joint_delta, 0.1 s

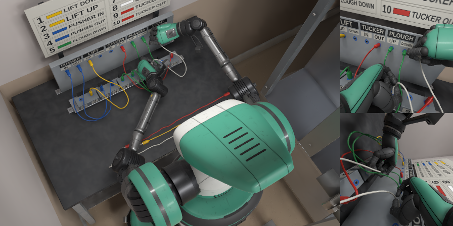R joints 44 21 -15 63 78 -67 -111, 660 -173 145, 66 20 -72, -11 98 17, 0, tips 20 36 105, 19 58 107, 7 43 70, -10 40 63, -21 40 56. L joints 37 0 -55 71 -17 -49 113, 593 -131 75, 41 -62 -67, -86 -50 -6, 0, tips 18 -36 105, 19 -58 107, 7 -43 71, -10 -39 63, -21 -40 55. Torso joints 359. Base. Camera -141 326 1492, 31 -26 -91, -51 -86 7

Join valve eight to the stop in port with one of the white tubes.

R474519506563497493538513t497491502i499508501m499500504r500500502l500500502 L488523505560513470482513t499508502i499492501m500499502r500499502l501502503 B500500500
